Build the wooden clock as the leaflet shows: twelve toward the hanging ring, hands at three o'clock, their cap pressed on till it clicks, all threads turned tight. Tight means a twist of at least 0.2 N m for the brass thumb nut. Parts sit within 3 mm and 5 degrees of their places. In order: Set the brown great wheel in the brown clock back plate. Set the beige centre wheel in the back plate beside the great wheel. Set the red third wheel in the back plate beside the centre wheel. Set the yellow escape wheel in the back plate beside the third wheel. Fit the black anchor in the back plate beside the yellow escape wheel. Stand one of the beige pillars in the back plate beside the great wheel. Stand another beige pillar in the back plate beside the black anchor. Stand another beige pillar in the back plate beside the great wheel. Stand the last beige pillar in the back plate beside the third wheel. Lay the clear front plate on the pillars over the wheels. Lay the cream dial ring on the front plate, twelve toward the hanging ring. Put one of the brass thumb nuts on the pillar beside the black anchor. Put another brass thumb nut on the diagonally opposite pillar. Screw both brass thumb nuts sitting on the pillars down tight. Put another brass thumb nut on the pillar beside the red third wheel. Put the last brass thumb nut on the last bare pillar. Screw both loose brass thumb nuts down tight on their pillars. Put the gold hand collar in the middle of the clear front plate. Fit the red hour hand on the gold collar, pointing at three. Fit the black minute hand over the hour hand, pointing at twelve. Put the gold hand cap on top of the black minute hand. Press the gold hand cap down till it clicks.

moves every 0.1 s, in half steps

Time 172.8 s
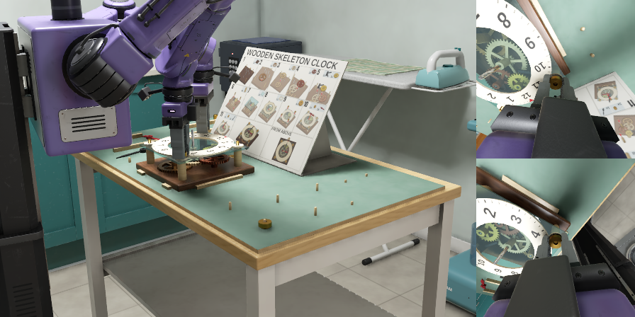C517 R460602590500600500476500403024e491495532 L471602646500600500513500599024e411528702

hold
hold
R500500500
hold
hold
hold
R500500500500500500500
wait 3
R500500500500500500515 L498500500500500500515
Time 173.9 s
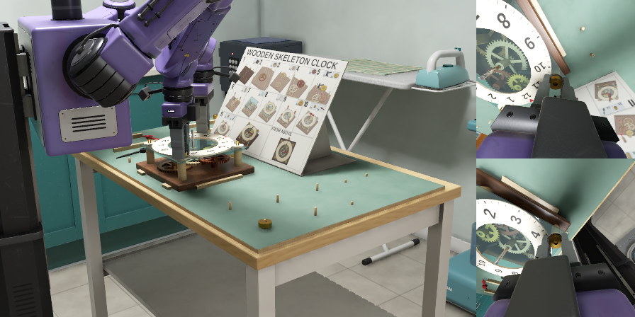C517 R460602590500600500475500403027e491495532 L471602646500600500513500599024e410528702

hold
hold
hold
hold
L500500500
R500500500500492500500 L502500500500492500500
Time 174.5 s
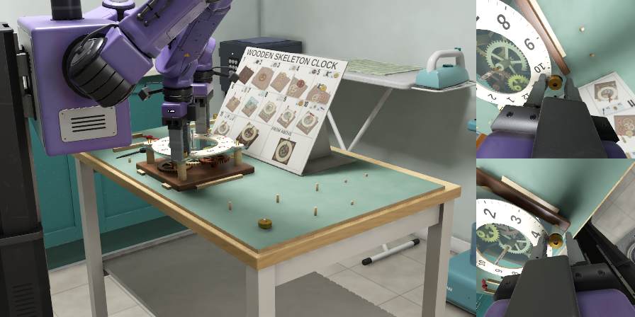C517 R460602590500600500475500403039e491495532 L470602646500600500514500599039e410528702

R500500500500452500500e517520492 L501500498500462500500
R500500500500404500500e533540484 L500500498500424500500
R502500500500366500500e544558479 L500500500500394500500
R502500500500346500500e548566478 L500500500500378500500
R502500500500340500500 L500500500500372500500
